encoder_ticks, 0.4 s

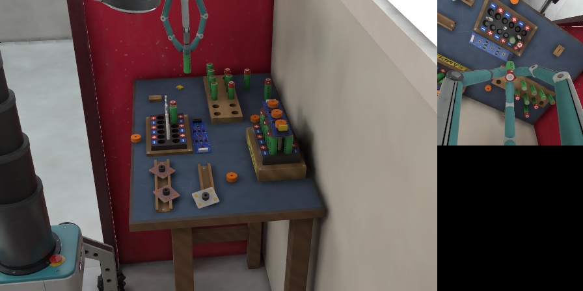R joints 81 25 -89 114 81 -91 0, 492 19 221, 1 0 -100, 2 100 0, 14, tips 0 -13 199, 11 7 199, -12 7 199. Torso joints 455. Camera 410 -1320 804, 10 83 -55, 99 -12 -1
2974,2327,1040,3340,2969,1012,2048,14,0,-13,199,11,7,199,-12,7,199,455

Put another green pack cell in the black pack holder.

2892,2331,970,3433,2861,1046,2149,0,0,-6,197,3,3,196,-3,0,195,456
